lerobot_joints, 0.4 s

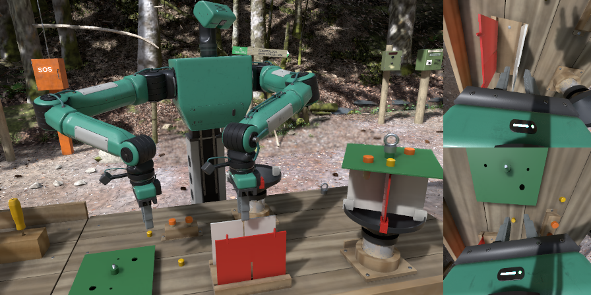R joints 80 59 -95 101 -98 78 -53, 574 -349 932, 0 1 -100, -99 -11 0, 29. L joints 89 -5 -104 55 97 -78 141, 677 -102 961, 0 1 -100, -99 14 0, 31. Torso joints 701. Base. Camera 1353 -361 1368, -91 28 -29, 30 95 -4
{"right_j1.pos": 80.5, "right_j2.pos": 58.6, "right_j3.pos": -94.8, "right_j4.pos": 100.9, "right_j5.pos": -97.5, "right_j6.pos": 77.9, "right_j7.pos": -53.1, "right_grip.pos": 27, "left_j1.pos": 88.7, "left_j2.pos": -4.6, "left_j3.pos": -103.9, "left_j4.pos": 54.8, "left_j5.pos": 96.6, "left_j6.pos": -78.2, "left_j7.pos": 140.9, "left_grip.pos": 29, "t1.pos": 700.8, "forward.pos": 0.0, "left.pos": 0.0, "turn_left.pos": 0.0}

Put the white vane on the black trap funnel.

{"right_j1.pos": 80.4, "right_j2.pos": 58.6, "right_j3.pos": -94.8, "right_j4.pos": 100.8, "right_j5.pos": -97.5, "right_j6.pos": 77.9, "right_j7.pos": -53.1, "right_grip.pos": 27, "left_j1.pos": 86.8, "left_j2.pos": -5.3, "left_j3.pos": -105.8, "left_j4.pos": 53.5, "left_j5.pos": 96.3, "left_j6.pos": -75.9, "left_j7.pos": 140.4, "left_grip.pos": 29, "t1.pos": 700.9, "forward.pos": 0.0, "left.pos": 0.0, "turn_left.pos": 0.0}
